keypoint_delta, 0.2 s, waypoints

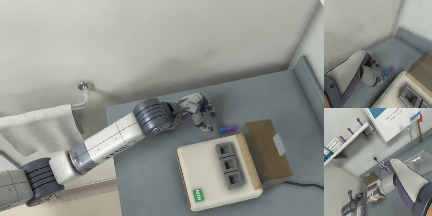R -16 560 -5, 24 30 92, 96 4 -26, 96, tips 15 -12 123, 21 106 124, 4 106 125, -13 107 122, -28 104 102. L 103 864 418, 62 76 -21, -23 -8 -97, 18, tips 15 -24 125, 15 -70 126, 6 -43 74, -10 -40 67, -21 -39 60. Camera 914, -3 88 47, 100 4 0

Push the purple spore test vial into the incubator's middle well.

R500500500 L503510495511494506506497516t500501500i500500500m500500500r500500499l500500499
